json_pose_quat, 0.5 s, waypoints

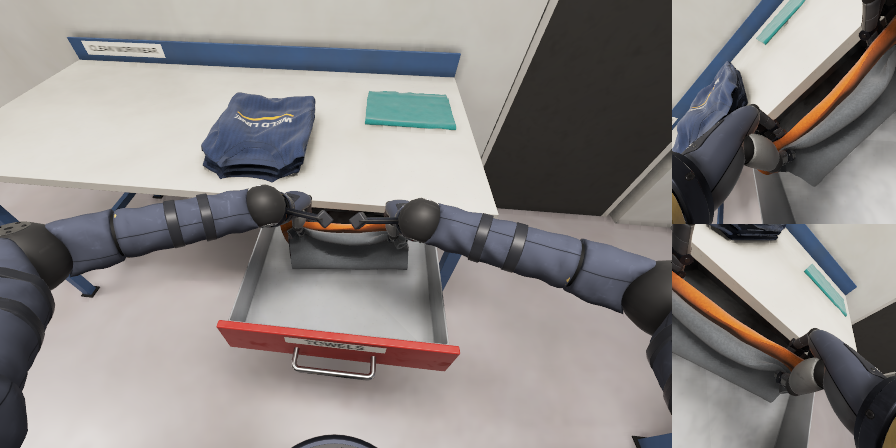R 598 -75 797, 8 -1 -100, 99 8 8, 11, tips 16 40 123, 20 65 125, 4 66 125, -13 62 123, -27 63 109. L 601 134 797, 8 0 -100, -98 17 -8, 8, tips 15 -33 125, 19 -56 126, 3 -55 127, -12 -48 122, -27 -49 110. Base. Head 6 49. Camera 128 8 1359, 66 7 -75, 10 -100 0
{"right": {"position": [0.598, -0.075, 0.797], "rotation": [0.033, 0.676, 0.736, 0.027], "gripper": 0.011, "thumb": [0.016, 0.040, 0.123], "index": [0.020, 0.065, 0.125], "middle": [0.004, 0.066, 0.125], "ring": [-0.013, 0.062, 0.123], "little": [-0.027, 0.063, 0.109]}, "left": {"position": [0.601, 0.134, 0.797], "rotation": [0.031, -0.645, 0.763, -0.027], "gripper": 0.008, "thumb": [0.015, -0.033, 0.125], "index": [0.019, -0.056, 0.126], "middle": [0.003, -0.055, 0.127], "ring": [-0.012, -0.048, 0.122], "little": [-0.027, -0.049, 0.110]}, "base": [0.000, 0.000, 0.000], "head": [0.099, 0.849]}

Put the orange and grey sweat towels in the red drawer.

{"right": {"position": [0.509, -0.074, 0.727], "rotation": [0.053, 0.676, 0.734, 0.047], "gripper": 0.000, "thumb": [0.019, 0.062, 0.113], "index": [0.020, 0.050, 0.120], "middle": [0.004, 0.060, 0.123], "ring": [-0.012, 0.060, 0.121]}, "left": {"position": [0.512, 0.135, 0.728], "rotation": [0.052, -0.645, 0.761, -0.043], "gripper": 0.000, "thumb": [0.019, -0.066, 0.111], "index": [0.020, -0.039, 0.119], "middle": [0.004, -0.043, 0.122], "ring": [-0.012, -0.047, 0.122]}, "head": [0.097, 0.850]}
